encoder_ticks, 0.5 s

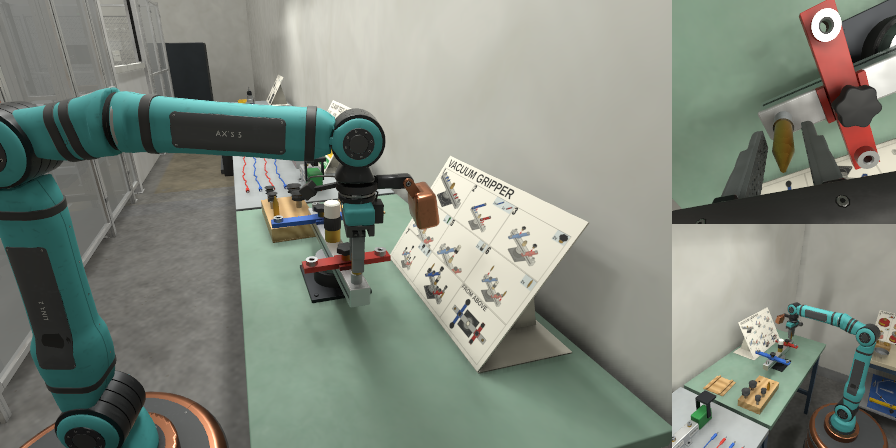R joints 37 -4 99 0 85 -3, 506 -341 157, 0 0 -100, 57 82 0, 34. Camera 89 -813 513, 56 72 -41, 78 -62 -2
2474,2006,3172,2048,3010,2018,34

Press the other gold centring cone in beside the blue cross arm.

2412,1991,3088,2048,3109,2105,34
